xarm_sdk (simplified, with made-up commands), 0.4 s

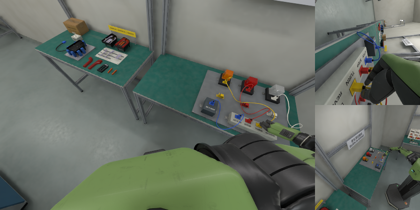R 203 -692 78, 63 -34 -70, 53 84 6, 4, tips 15 33 124, 16 60 125, 6 44 71, -10 40 63. Base. Camera 116 -14 695, 48 -9 -87, -18 -98 0
arm.set_servo_cartesian([203.2, -692.0, 78.4, 174.7, 45.5, 143.8])
arm.set_gripper_position(31)
arm.move_thumb(14.8, 33.4, 123.7)
arm.move_index(15.7, 60.2, 125.0)
arm.move_middle(6.4, 43.6, 70.6)
arm.move_ring(-10.0, 40.0, 62.8)
base.move(0.0, 0.0, 0.0)

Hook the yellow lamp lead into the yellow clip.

arm.set_servo_cartesian([164.5, -668.4, 131.4, 162.6, 44.5, 143.9])
arm.set_gripper_position(164)
arm.move_thumb(15.0, 23.7, 124.0)
arm.move_index(15.2, 70.8, 125.0)
arm.move_middle(6.4, 43.6, 72.6)
arm.move_ring(-10.0, 40.6, 66.2)
base.move(-0.1, 0.0, 0.0)
